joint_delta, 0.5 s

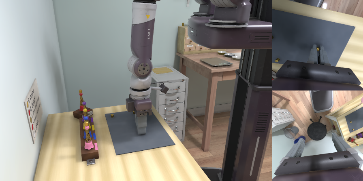R joints -11 7 5 134 0 33 11, 321 -138 330, 0 0 -100, 0 100 0, 94. L joints 24 38 66 70 0 6 -5, 336 314 19, -1 0 -100, -33 94 0, 11. Torso joints 833. Base. Camera 285 980 431, 9 -92 -37, -100 -9 -2

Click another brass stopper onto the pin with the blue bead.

R500501500499500500500500 L498439445521500595502489 B500500500
